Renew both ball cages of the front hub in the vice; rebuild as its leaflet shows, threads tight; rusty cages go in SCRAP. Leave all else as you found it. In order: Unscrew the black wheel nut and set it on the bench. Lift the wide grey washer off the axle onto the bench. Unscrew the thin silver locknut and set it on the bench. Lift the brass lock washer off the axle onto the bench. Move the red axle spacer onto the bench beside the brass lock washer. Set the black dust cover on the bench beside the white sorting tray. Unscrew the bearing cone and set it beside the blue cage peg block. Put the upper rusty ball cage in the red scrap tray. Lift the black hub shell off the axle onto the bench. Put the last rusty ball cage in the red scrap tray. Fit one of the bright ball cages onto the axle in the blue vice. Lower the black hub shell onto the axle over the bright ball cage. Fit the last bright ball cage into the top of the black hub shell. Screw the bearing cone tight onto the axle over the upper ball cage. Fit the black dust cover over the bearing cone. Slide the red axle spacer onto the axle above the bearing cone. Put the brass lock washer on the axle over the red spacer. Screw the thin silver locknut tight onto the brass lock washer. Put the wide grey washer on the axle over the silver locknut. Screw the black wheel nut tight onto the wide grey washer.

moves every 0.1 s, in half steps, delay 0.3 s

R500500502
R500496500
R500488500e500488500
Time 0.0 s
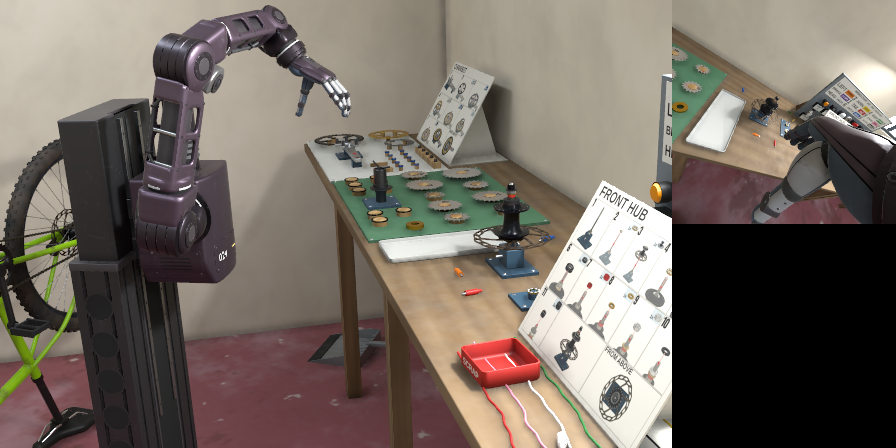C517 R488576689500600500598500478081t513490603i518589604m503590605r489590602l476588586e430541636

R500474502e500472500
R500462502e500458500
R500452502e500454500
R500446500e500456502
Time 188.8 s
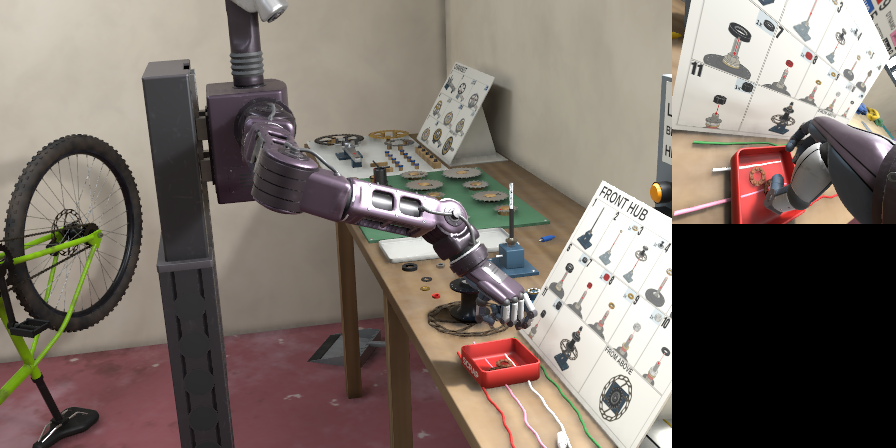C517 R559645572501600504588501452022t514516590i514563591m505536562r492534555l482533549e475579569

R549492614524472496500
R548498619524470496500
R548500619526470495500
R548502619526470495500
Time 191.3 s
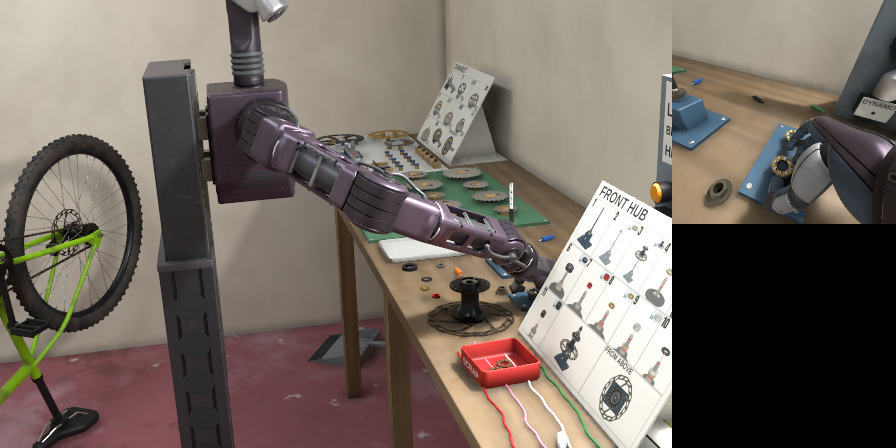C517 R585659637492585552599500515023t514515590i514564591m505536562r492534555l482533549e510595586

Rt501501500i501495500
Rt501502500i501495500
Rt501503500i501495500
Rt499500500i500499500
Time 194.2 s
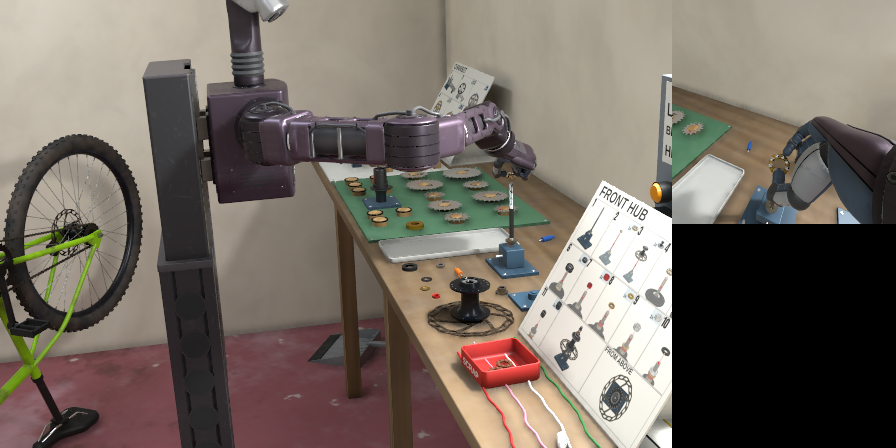C517 R583615683492585552599500515012t514522591i515555592m505537555r492536548l482534544e526575600

hold
hold
R499502498490500495500
R501506496483500493500
R499510496485500495500
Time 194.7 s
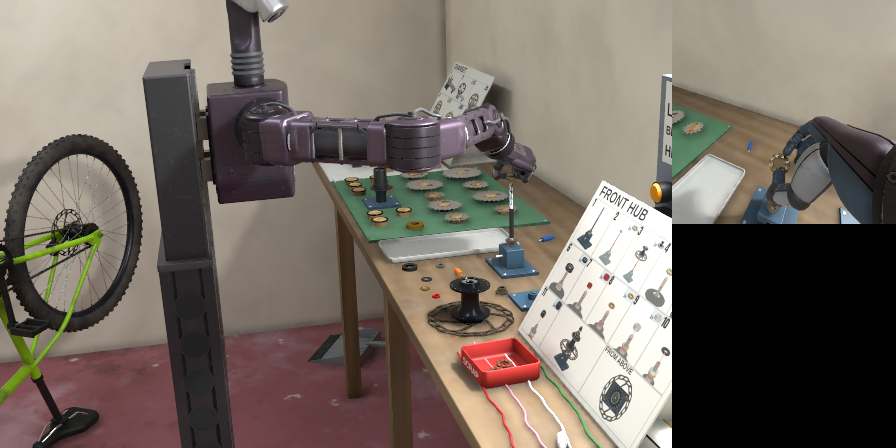C517 R583616683492585552599500515012t514522591i515555592m505537557r492535550l482534545e526575600

R497514499
R498524501497500499500
R498534501
R499544503
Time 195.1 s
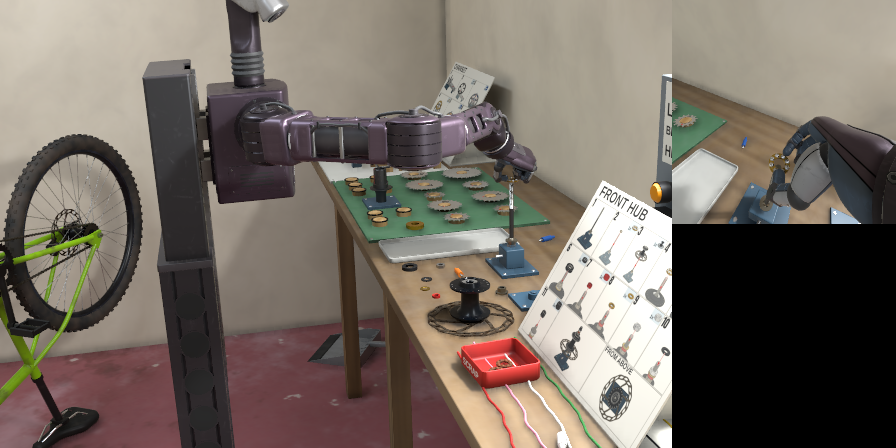C517 R584617682495589545599498515012t514522591i515555592m505537557r492535550l482534545e527575601

R497554503
R497560503
R498560501
R498560501e502524506
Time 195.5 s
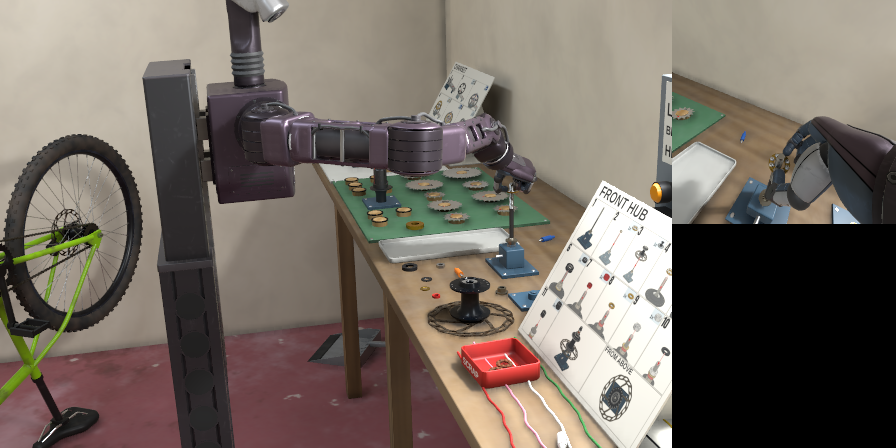C517 R584624682495590544599498515012t514522591i515555592m505537557r492535550l482534545e527578601

R498560501
R496558501
R496552501
R498538501
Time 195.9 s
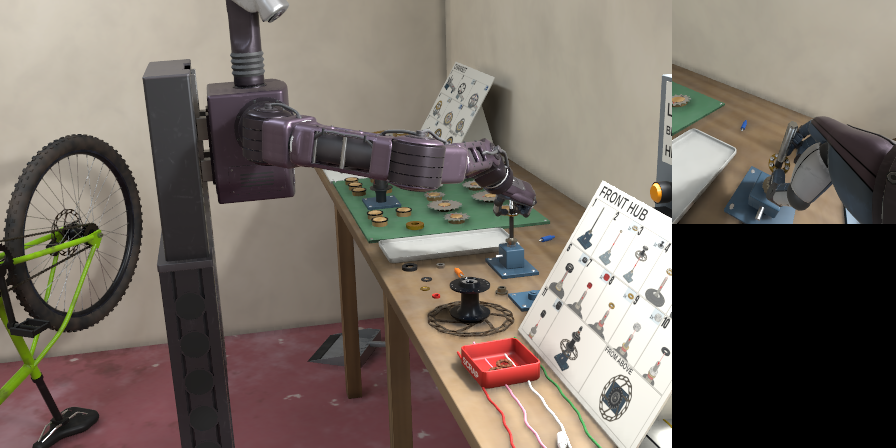C517 R584636682495589544599498515012t514522591i515555592m505537557r492535550l482534545e528584603

R499524503t500501500i500497499
Ri500499500
Rt500499500i500501500
R498500501500498500500t500497500i500504500
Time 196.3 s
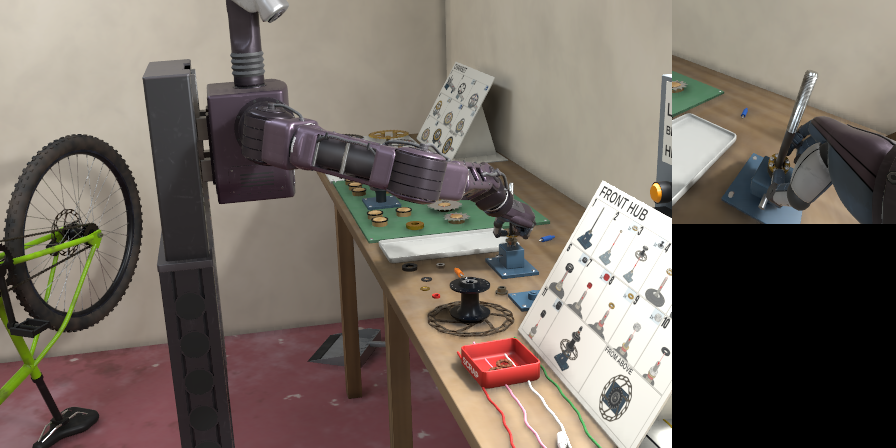C517 R584647682495589544599498516012t514522591i515555592m505537557r492535550l482534545e528590604

Rt499494500i499506500
Ri499507500m500499502r500500502l500500501
Rm500499504r500500503l500500502
Ri500502499l500500502
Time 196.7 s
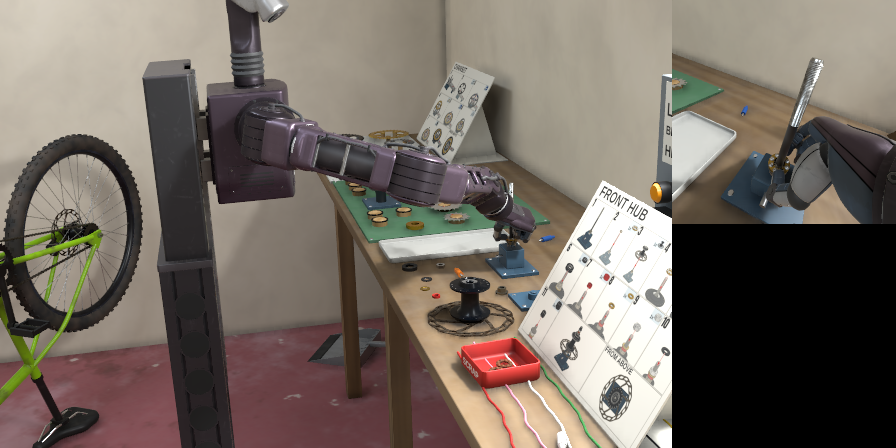C517 R584649682495589544599498516013t514521591i515556592m505537557r492535550l482534545e528591604

R499498503m500500503
R499496503m500500502r500500502l500500501
R499482503l500500501
R498464501l500500501
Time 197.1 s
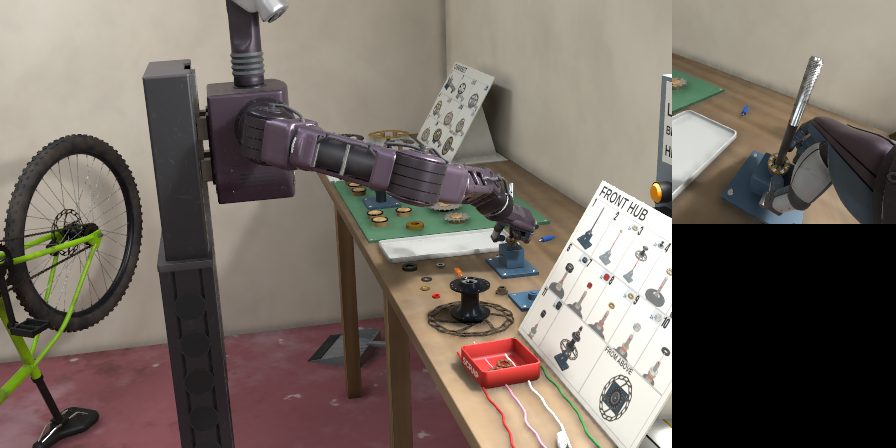C517 R584649682494589544599498516021t513516591i514563592m505536561r492535553l482534547e528591604

R498436501r500499501
R498414501l500499501
R497402503e499442490
R497400503l500499501
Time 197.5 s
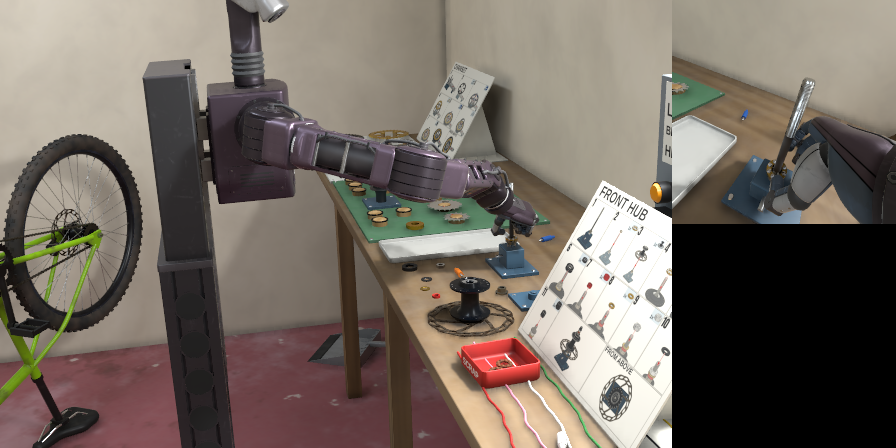C517 R584644682494589544599498516021t513516591i514563591m505536562r492535555l482534548e528589604

R498406501
R496422501
R499442503
R499464503
